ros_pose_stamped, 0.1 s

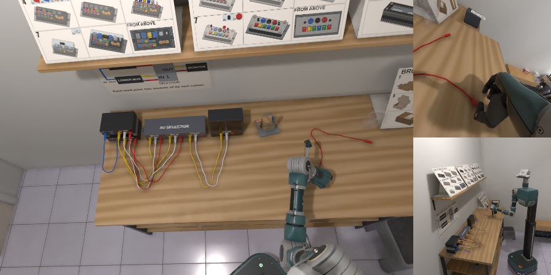R 270 -500 41, 8 -12 -99, -82 -57 0, 11, tips 17 28 107, 17 66 108, 6 43 74, -10 40 66, -21 39 60. Base. Camera 210 6 1276, 38 -18 -91, -61 -79 -10
pose: {position: {x: 0.2698, y: -0.5000, z: 0.0408}, orientation: {x: 0.884, y: -0.462, z: 0.065, w: 0.034}}
gripper: {position: 0.0114}
thumb: {thumb_x: 0.0172, thumb_y: 0.0281, thumb_z: 0.1065}
index: {index_x: 0.0174, index_y: 0.0655, index_z: 0.1075}
middle: {middle_x: 0.0064, middle_y: 0.0435, middle_z: 0.0741}
ring: {ring_x: -0.0101, ring_y: 0.0403, ring_z: 0.0659}
little: {little_x: -0.0214, little_y: 0.0389, little_z: 0.0596}
base: {forward: 0.0000, left: 0.0000, turn_left: 0.000}

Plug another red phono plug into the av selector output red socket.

pose: {position: {x: 0.2698, y: -0.5040, z: 0.0404}, orientation: {x: 0.939, y: -0.334, z: 0.075, w: 0.022}}
gripper: {position: 0.0116}
thumb: {thumb_x: 0.0172, thumb_y: 0.0279, thumb_z: 0.1066}
index: {index_x: 0.0172, index_y: 0.0655, index_z: 0.1075}
middle: {middle_x: 0.0063, middle_y: 0.0432, middle_z: 0.0743}
ring: {ring_x: -0.0102, ring_y: 0.0404, ring_z: 0.0658}
little: {little_x: -0.0208, little_y: 0.0392, little_z: 0.0595}
base: {forward: 0.0001, left: 0.0001, turn_left: 0.000}
